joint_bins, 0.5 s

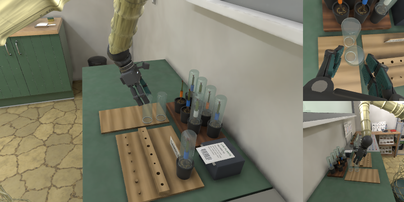R joints 123 27 31 111 -97 -58 -45, 738 -251 143, 23 -36 -90, -85 -53 -1, 57. Torso joints 719. Base. Camera 133 -760 644, 66 51 -55, 62 -79 1

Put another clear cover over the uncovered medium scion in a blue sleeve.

123 127 127 126 124 130 131 130 128 128 128 128
